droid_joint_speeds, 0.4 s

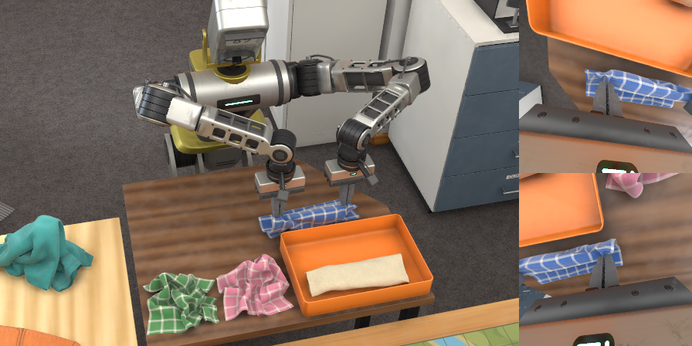R joints 126 5 -117 85 -50 74 -115, 426 17 881, 0 0 -100, 0 -100 0, 2. L joints 119 44 -108 103 -69 89 -125, 428 191 882, -1 0 -100, -1 -100 0, 2. Torso joints 234. Base. Camera 1632 -407 2164, -71 22 -67, 28 96 2

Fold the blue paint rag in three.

[-0.04, -0.02, -0.01, -0.07, -0.01, 0.01, -0.04, 0.98, 0.01, -0.04, -0.06, -0.07, 0.01, -0.04, -0.06, 1.00, 0.000, 0.000, 0.000, 0.000]
